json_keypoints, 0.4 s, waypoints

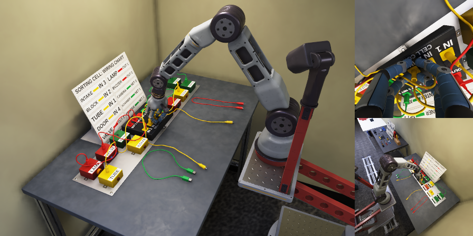R 872 20 65, 20 -10 -97, 54 84 2, 5, tips 18 -10 147, 18 10 146, -18 12 147, -18 -12 147. Base. Camera 270 1027 930, 35 -72 -60, -91 -42 -2
{"arm": {"points": [848.7, 32.8, 182.5, 865.7, 10.0, 65.2, 879.1, 30.9, 65.7], "thumb": [18.3, -10.3, 146.7], "index": [18.4, 10.5, 146.3], "middle": [-18.4, 11.9, 146.8], "ring": [-18.4, -11.8, 146.7]}, "base": [0.0, 0.0, 0.000]}

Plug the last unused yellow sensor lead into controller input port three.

{"arm": {"points": [848.8, 32.0, 176.7, 864.7, 9.5, 59.2, 878.1, 30.5, 59.7], "thumb": [18.3, -9.5, 146.4], "index": [18.4, 10.6, 146.3], "middle": [-18.4, -17.1, 132.8], "ring": [-18.4, 18.3, 131.7]}}
